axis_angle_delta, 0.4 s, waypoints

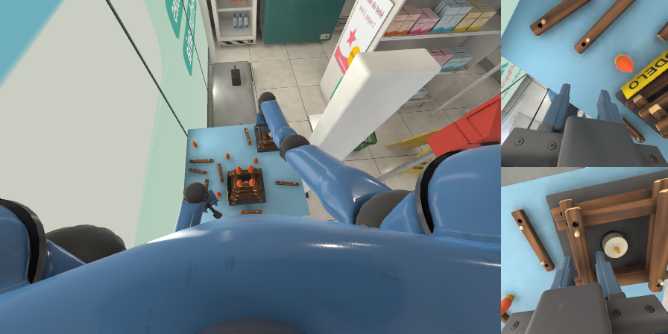R 662 -145 77, 0 0 -100, -1 -100 0, 33. L 266 161 84, 0 0 -100, 50 -86 0, 42. Base. Camera 91 -7 860, 41 -5 -91, -11 -99 0

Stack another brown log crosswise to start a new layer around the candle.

right position: -4.1 2.2 3.3; rotation: 0.00 -0.01 -1.00 5.7
left position: 0.0 0.0 0.0
base: 0.0 0.0 0.0
